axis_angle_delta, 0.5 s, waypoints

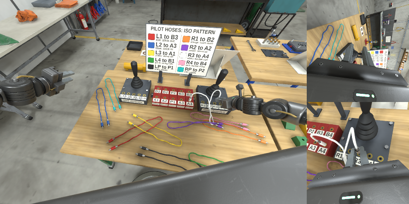R 505 -500 101, 73 8 -68, 12 -99 0, 13. L 635 301 305, 83 -34 -44, 20 -56 81, 27. Base. Head -10 53. Camera 123 -14 692, 59 -11 -80, -18 -98 0

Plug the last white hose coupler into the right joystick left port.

right position: 0.0 0.1 -0.4; rotation: -0.28 0.56 -0.78 0.2; gripper: 0.0
left position: 0.0 0.1 0.0
